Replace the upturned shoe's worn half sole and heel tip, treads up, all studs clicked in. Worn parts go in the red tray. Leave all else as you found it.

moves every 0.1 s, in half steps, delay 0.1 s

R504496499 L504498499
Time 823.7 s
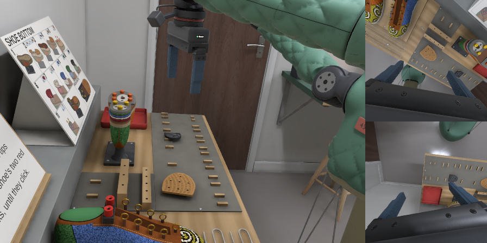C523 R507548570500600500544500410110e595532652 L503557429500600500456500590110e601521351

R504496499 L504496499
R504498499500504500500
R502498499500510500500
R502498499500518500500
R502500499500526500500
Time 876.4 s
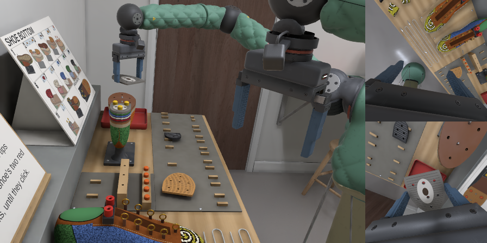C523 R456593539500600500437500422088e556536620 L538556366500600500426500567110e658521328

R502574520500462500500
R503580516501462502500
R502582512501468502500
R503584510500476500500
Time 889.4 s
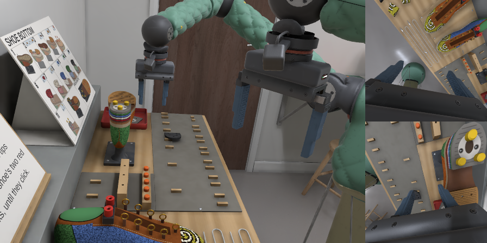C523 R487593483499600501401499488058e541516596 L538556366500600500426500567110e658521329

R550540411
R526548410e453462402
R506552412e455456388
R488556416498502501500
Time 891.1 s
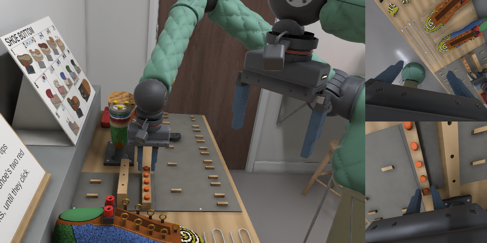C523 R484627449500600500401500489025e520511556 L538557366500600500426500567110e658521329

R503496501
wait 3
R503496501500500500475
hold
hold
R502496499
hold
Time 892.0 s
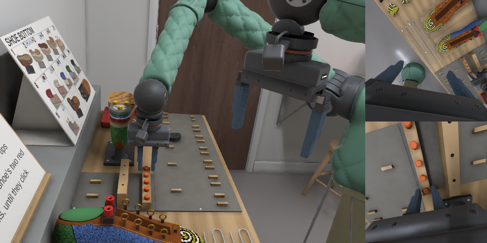C523 R484627449500600500401500489025e520511556 L538556366500600500426500567110e658521329

hold
R503496501
hold
R503492501
R503478501
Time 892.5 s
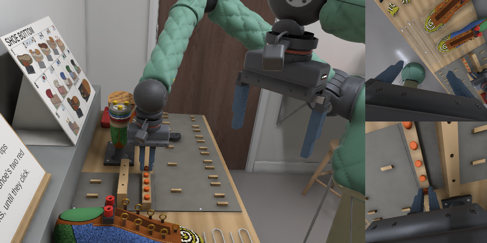C523 R484627449500600500401500489012e521511556 L538556366500600500426500567110e658521329

R503458501
R503432501
R501412504
R498400513
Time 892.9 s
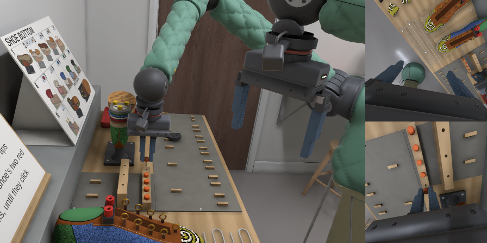C523 R484615450500600500401500489012e524508560 L538556366500600500426500567110e658521329

R495394525
R487394538
R480400550
R474412565
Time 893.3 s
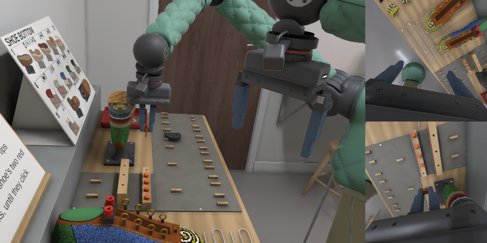C523 R481594457500600500401500489012e530505570 L538556366500600500426500567110e658521329

R471422574
R465434584
R463446589
R460458594
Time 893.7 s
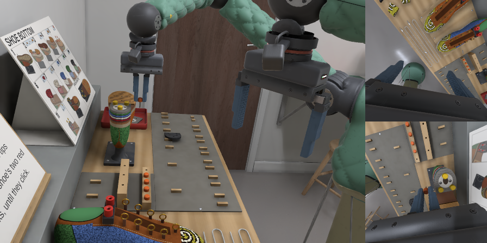C523 R474580473500600499401500489012e536510584 L538556366500600500426500567110e658521329

R460468599
R458480601
R458490601
R457502604
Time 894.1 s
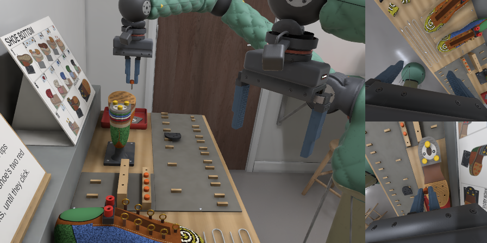C523 R464576494500600499401500489012e540518597 L538556366500600500426500567110e658521329

R460512599
R465528589
R472538572
R484542543
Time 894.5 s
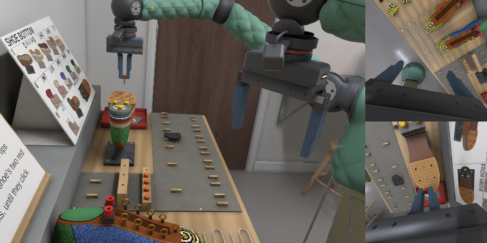C523 R456582512500600499401500489012e543526605 L538556366500600500426500567110e658521328

R495536518
R503520503
hold
hold
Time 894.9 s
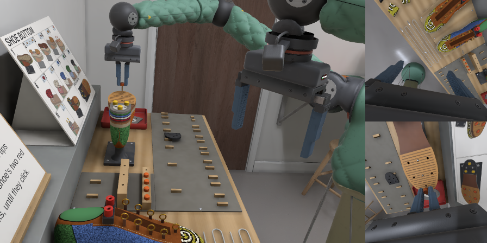C523 R455587514500600500401500489012e544527606 L538557366500600500426500567110e658521328

hold
R503496501
hold
hold
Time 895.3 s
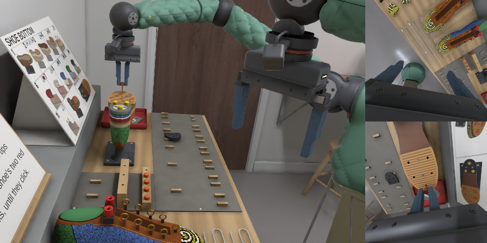C523 R455587514500600500401500489012e544527606 L538556366500600500426500567110e658521329

R504494499
hold
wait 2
R503498501
R503504501
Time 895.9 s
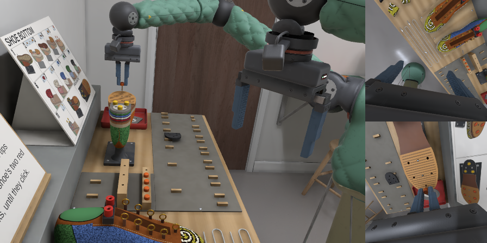C523 R455587514500600500401500489012e543527606 L538556366500600500426500567110e658521329

R504508501
R504508501
R504508501
R504508501
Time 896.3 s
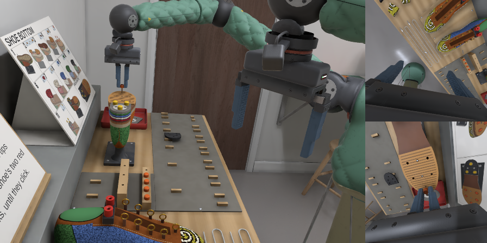C523 R455589514500600500401500489012e543528606 L538556366500600500426500567110e658521329

R504506501
hold
hold
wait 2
R504506501
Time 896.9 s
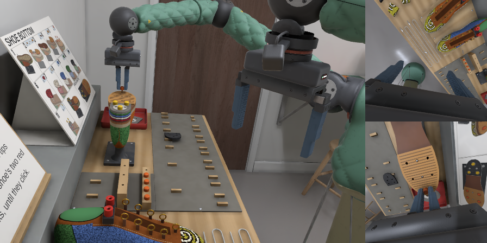C523 R455591514500600500401500489012e543528606 L538556366500600500426500567110e658521328

R503516501
R502520499
R502518499
R504512501
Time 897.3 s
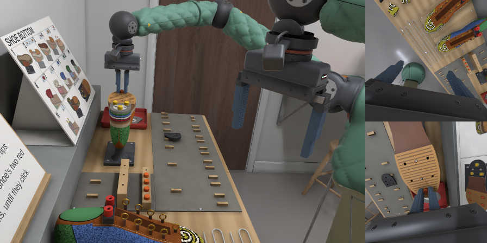C523 R455594514500600500401500489012e543529606 L538556366500600500426500567110e658521329

R503512501
R503502501
R503492501
R503490501
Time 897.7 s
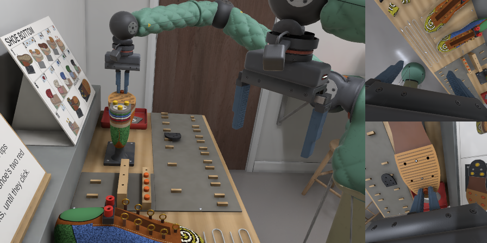C523 R455594514500600500401500489012e543529606 L537557366500600500426500567110e657521329

hold
hold
R503492501
R503494501500500500512
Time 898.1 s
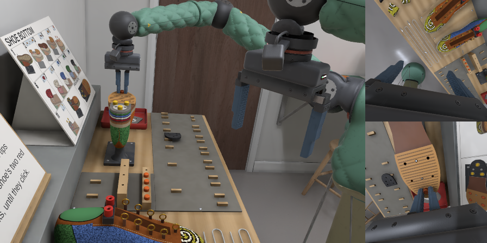C523 R455594514500600500401500489012e543529606 L538556366500600500426500567110e658521328

R503496501
hold
hold
R504494499
R504478499
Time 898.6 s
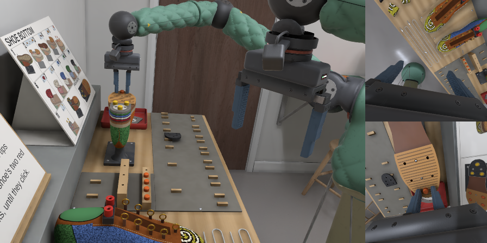C523 R455594514500600500401500489024e543529606 L538556366500600500426500567110e658521328

R509464495
R525458480e494488487
R546462460
R563472439
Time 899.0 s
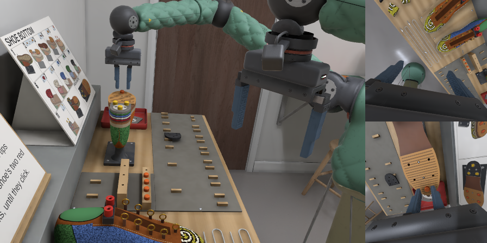C523 R458588511500600500401500489024e544526605 L538556366500600500426500567110e658521328

R570484422
R569498413
R563506413
R561514406
